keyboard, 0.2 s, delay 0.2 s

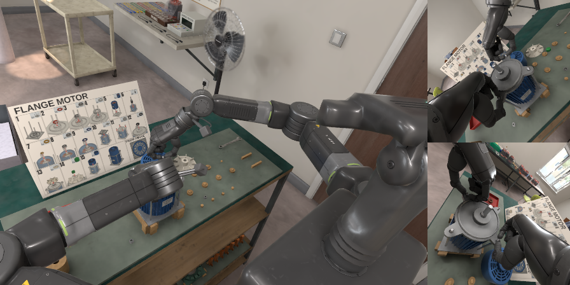R -59 624 660, -3 100 -1, -93 -3 -36, 2, tips 18 33 106, 18 57 108, 7 44 73, -10 40 65, -21 39 59. L -71 624 517, -3 100 6, 44 7 -90, 2, tips 17 -34 106, 19 -57 107, 7 -43 74, -10 -41 66, -21 -39 59. Base. Camera 1664, 11 62 77, 99 -17 0

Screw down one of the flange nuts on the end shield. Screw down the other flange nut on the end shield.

R> d1 w1 i1 e13 l1 x2 thumb 0 1 0 index 1 -1 0 middle 0 0 -2 ring 0 0 -1 little 0 1 -1 L> d1 f1 e13 x1 thumb 0 -1 0 index 0 3 -1 middle 0 0 -2 ring 0 0 -2 little 0 -1 -1
